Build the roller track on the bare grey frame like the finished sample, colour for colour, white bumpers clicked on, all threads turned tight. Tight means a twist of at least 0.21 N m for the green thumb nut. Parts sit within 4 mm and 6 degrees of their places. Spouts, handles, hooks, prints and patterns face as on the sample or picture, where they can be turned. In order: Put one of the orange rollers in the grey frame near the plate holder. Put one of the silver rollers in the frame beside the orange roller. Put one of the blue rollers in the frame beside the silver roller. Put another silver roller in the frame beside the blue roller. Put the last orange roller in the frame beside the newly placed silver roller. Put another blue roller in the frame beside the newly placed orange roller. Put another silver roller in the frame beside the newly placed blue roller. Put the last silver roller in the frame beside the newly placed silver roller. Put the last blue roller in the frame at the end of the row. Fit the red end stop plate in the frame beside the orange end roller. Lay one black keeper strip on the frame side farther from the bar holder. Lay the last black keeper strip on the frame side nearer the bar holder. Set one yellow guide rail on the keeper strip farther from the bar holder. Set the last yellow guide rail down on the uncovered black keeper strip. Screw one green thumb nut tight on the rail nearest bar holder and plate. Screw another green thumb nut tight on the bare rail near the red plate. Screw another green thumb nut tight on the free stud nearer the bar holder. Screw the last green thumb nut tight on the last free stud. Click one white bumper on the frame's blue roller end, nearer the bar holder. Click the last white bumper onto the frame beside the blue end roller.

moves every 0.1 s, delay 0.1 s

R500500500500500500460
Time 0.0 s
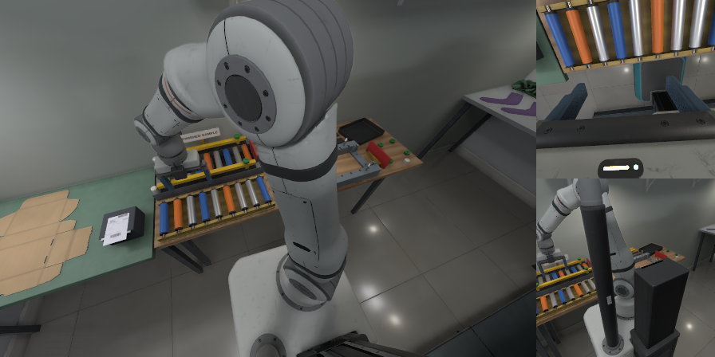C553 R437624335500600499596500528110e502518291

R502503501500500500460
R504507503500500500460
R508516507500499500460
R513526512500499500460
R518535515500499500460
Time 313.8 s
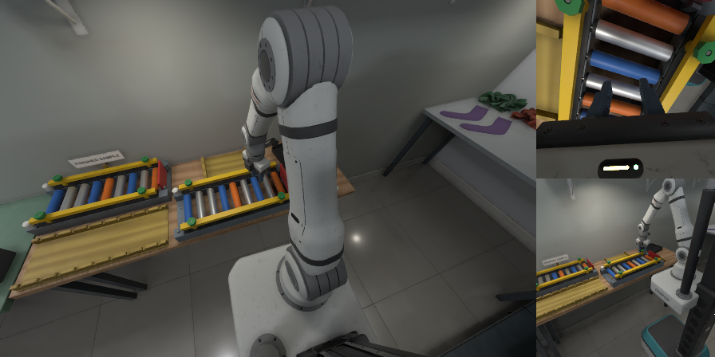C553 R493655368500600499568500427038e513523314

R557500504500495500500
R557500503500495499500
R556500504500495499500
R556500504500495499500
R557500504500495499500
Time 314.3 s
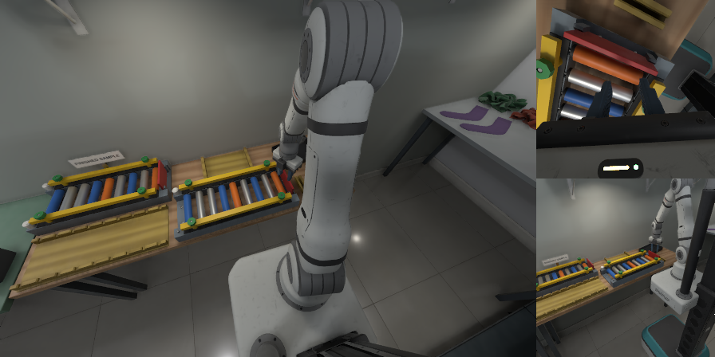C553 R523655370499600499574500433038e525522314

R557499505500495499500
R557500505500495499500
R557500505500495499500
R557500504500495499500
R556500504500495499500
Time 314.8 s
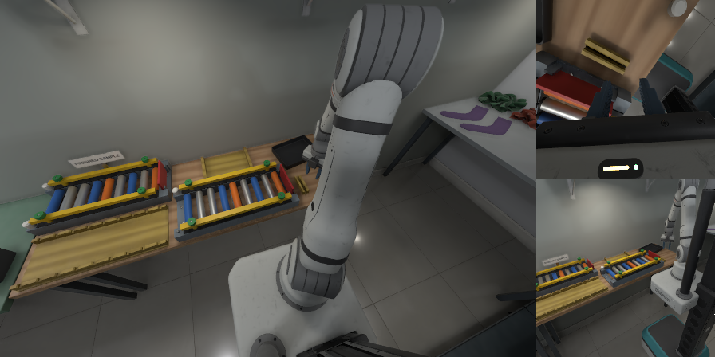C553 R552654372499600499580500440038e538524316

R556502504500495499500
R554510505500495499500
R549523505500496499500
R537534504500497499500
R521541502500498500500
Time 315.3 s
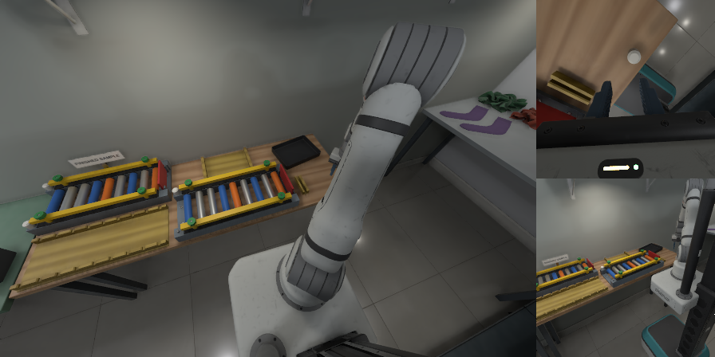C553 R578663374499600499585500447038e552531324

R509538501
R503527501
R501515501
hold
hold
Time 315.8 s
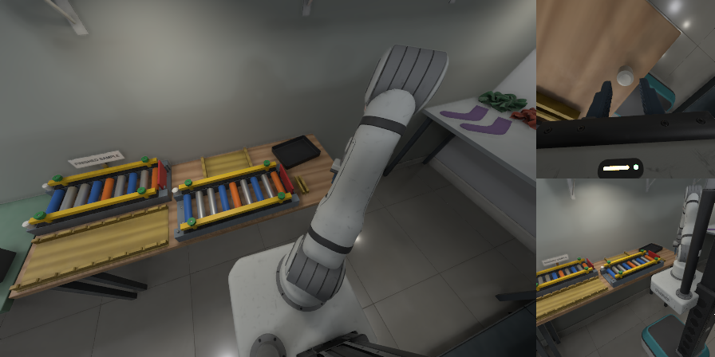C553 R580675375499600499585500448038e558538331

hold
R500505500
R500511500
R500517500
R500520500500500499500
R499519500
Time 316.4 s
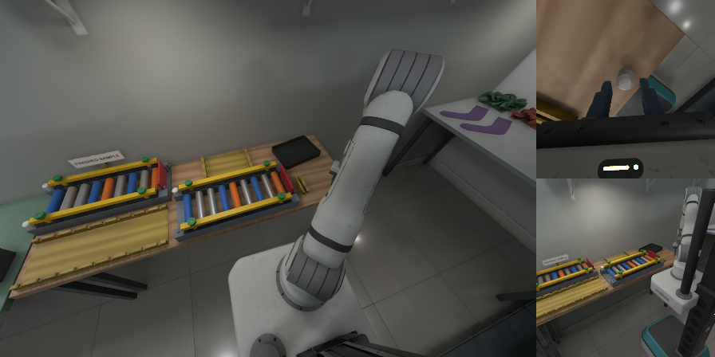C553 R580680375499600499585500448038e559542335

R500514500500500500478
R500507500
R500503500
R500501500
hold
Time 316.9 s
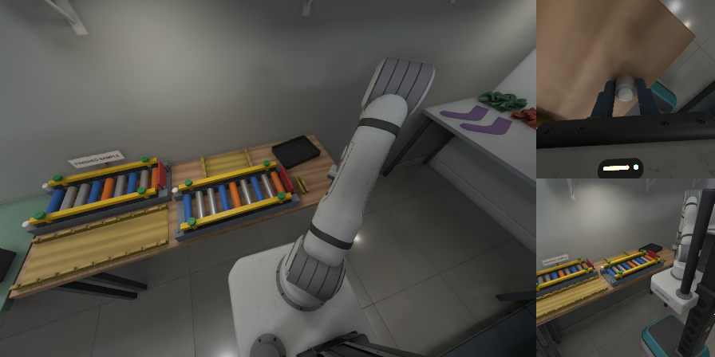C553 R580685375500600499585500448026e561545338

hold
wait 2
R500494500
R500486500
R500471500
R500459500
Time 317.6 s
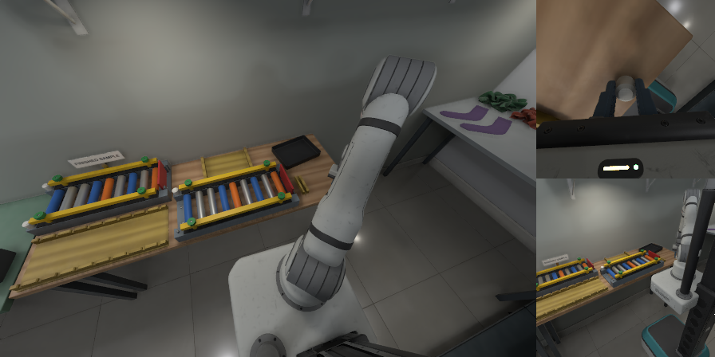C553 R580682375500600499585500448025e559541334

R499450499
R495447498
R482454494500502500500
R467466489500503500500
R455482485500504500500
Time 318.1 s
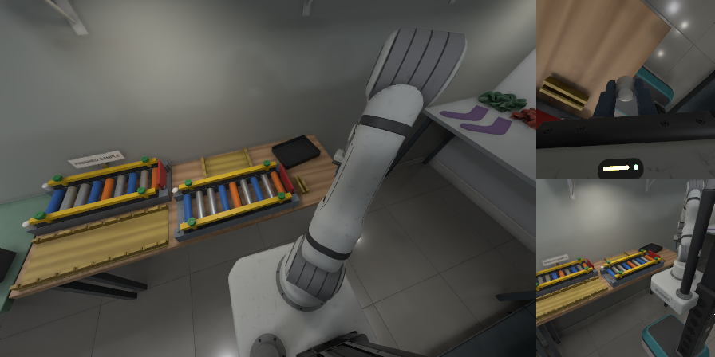C553 R577659374500600500585500447025e550529321

R450493483500505500500
R447499482500506501500
R446500482500506501500
R446501481499505501500
R447501482500505500500
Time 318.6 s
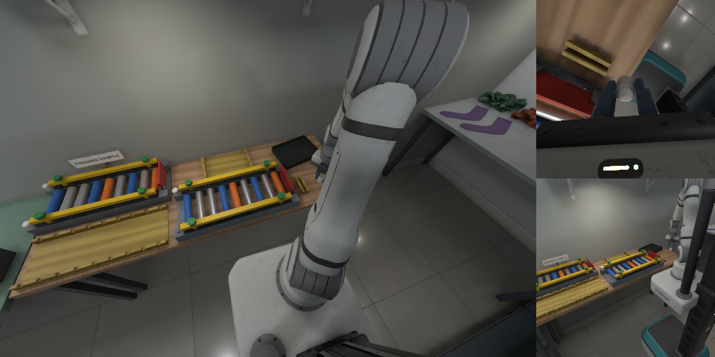C553 R549654363500600500579499438025e534521310

R447500482500505501500
R446500481500505501500
R446500482500506501500
R446500482500506501500
R446500482500505501500
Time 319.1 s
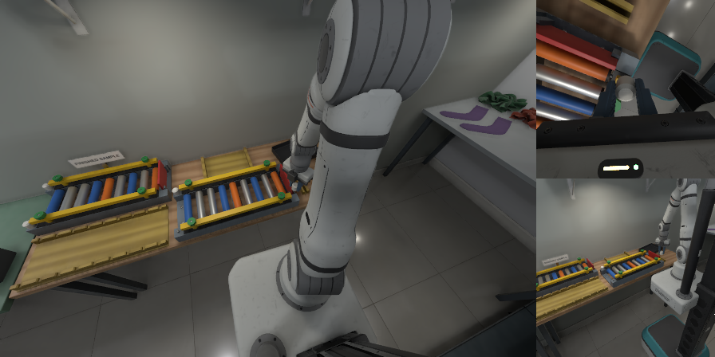C553 R521654353501600500572499431025e523518302

R446500482500505501500
R446500483500506501500
R446500482499506501500
R446500482499505501500
R445500482500505501500
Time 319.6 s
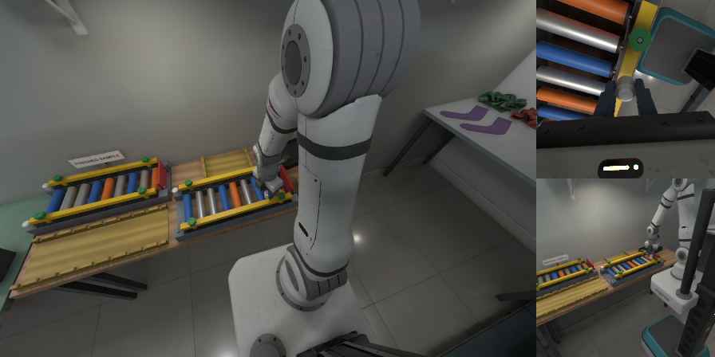C553 R494654343501600499565499424025e513518299

R445500482500505501500
R445500482500506501500
R445501482499506501500
R445500482499505501500
R445500482500505501500
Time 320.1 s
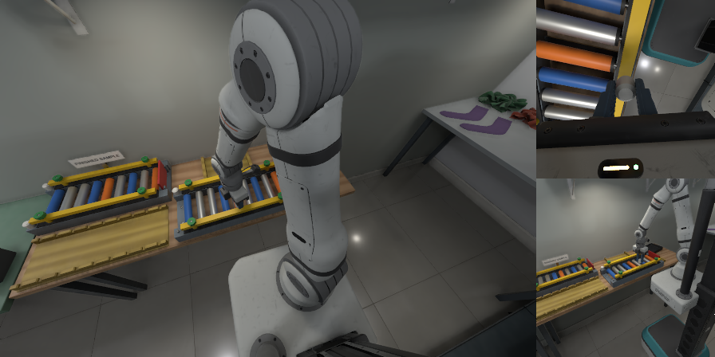C553 R466654334501600499557499418025e501520297

R445500482500506501500
R445501482500506501500
R445500483500505501500
R445500483499505501500
R445501482499505501500
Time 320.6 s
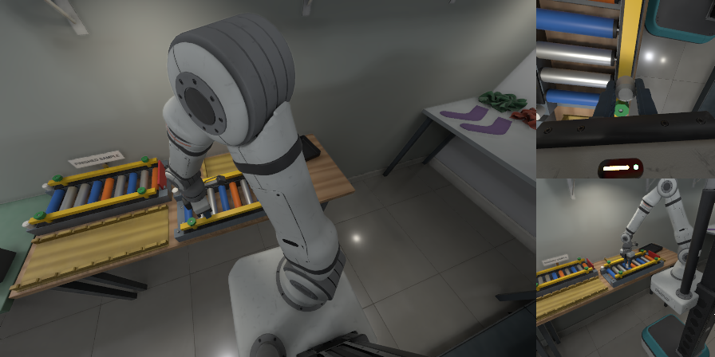C553 R438654324501600500549499413025e487525295

R446504482500506500500
R449509483500505500500
R462521487500504501500
R477532493
R489530497
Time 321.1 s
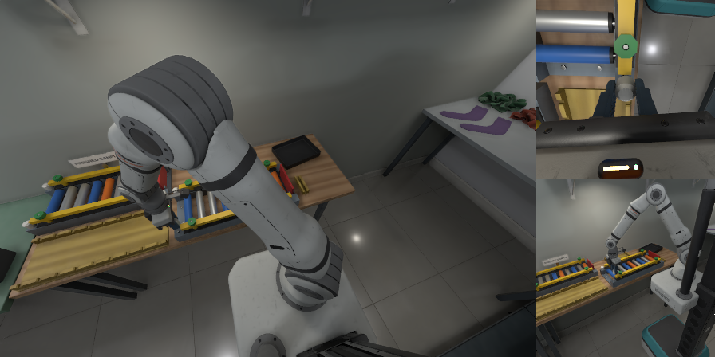C553 R414660316501600500542499409025e470534295

R496520499
R500509500
hold
hold
hold
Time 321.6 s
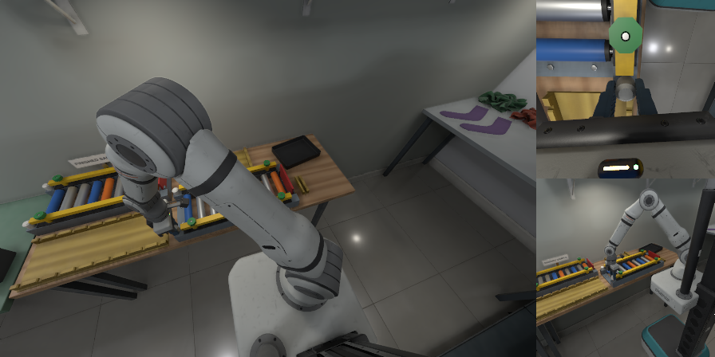C553 R412668315500600500541499409025e466537296

hold
R500503500
R500506500500501500500
R500509500
R500510500
R500511500
R500511500
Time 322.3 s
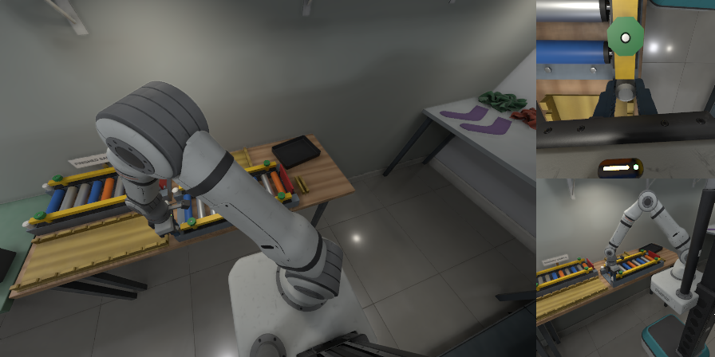C553 R412671316500600500541500409026e464539297

R500510500
R500512500
hold
hold
hold
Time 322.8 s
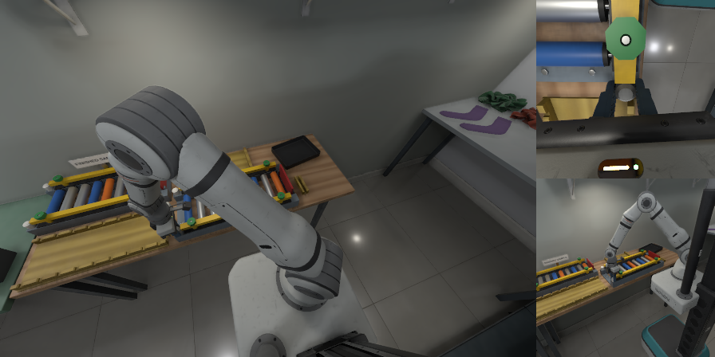C553 R412673316500600500541500409025e462540298

R500508500
R500505500
R500502500
R500499500
hold
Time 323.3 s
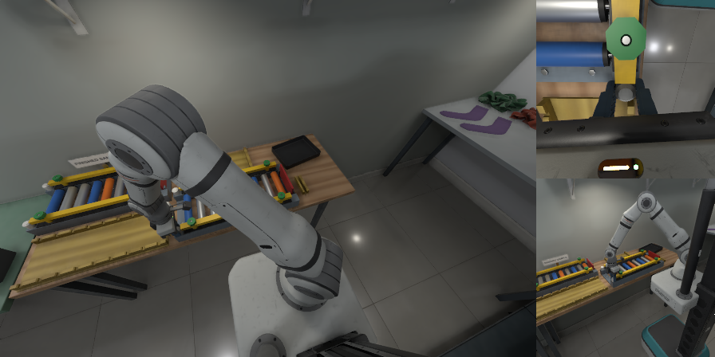C553 R412673316500600500541500409025e463540297

hold
R500499500500500499515
hold
hold
hold
hold
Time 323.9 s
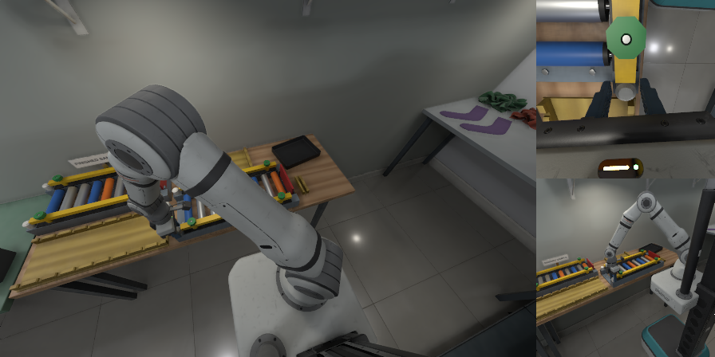C553 R412673316500600500541500409040e463540297

hold
R500499500
R500494500
R500487500
R500476500
R502465500
